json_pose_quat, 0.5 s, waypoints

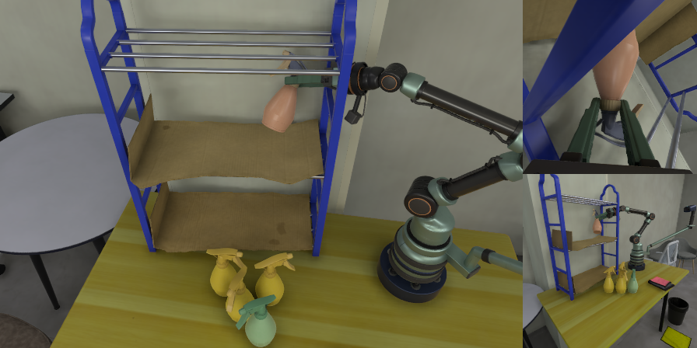R 177 -355 486, 42 -84 -34, 82 19 54, 29. Camera 677 314 982, -38 -62 -69, -85 52 0
{"arm": {"position": [0.177, -0.355, 0.486], "rotation": [0.556, 0.622, 0.533, -0.140], "gripper": 0.029}}

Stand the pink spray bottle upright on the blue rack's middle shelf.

{"arm": {"position": [0.188, -0.385, 0.496], "rotation": [0.585, 0.645, 0.479, -0.108], "gripper": 0.025}}
